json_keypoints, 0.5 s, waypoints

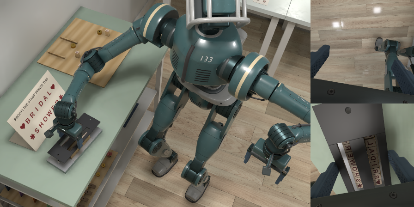R 546 -260 76, 0 -1 -100, 12 -99 1, 87. L 296 434 301, 0 0 -100, 0 -100 0, 110. Base. Camera 1044 499 1456, -50 -35 -79, -63 78 5
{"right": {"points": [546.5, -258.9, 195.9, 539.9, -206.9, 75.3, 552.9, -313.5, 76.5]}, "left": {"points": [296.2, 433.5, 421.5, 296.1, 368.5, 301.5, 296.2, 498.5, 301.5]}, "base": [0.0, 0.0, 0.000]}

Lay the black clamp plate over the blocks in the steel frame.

{"right": {"points": [551.9, -258.0, 179.1, 546.9, -210.5, 58.7, 558.2, -307.4, 59.5]}, "left": {"points": [295.8, 433.3, 421.7, 295.8, 368.2, 301.8, 295.9, 498.2, 301.7]}, "base": [-0.1, 0.0, 0.000]}
